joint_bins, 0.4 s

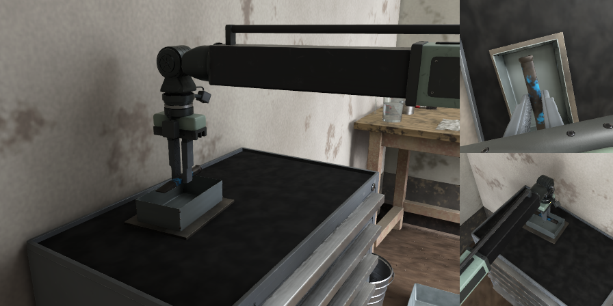R joints 41 345 0 -90 89, 708 -562 1065, 0 0 -100, -77 64 0, 19. Torso joints 821. Camera 793 383 1408, -20 -94 -29, -98 21 -1

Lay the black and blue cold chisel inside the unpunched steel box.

128 129 128 128 128 0 115
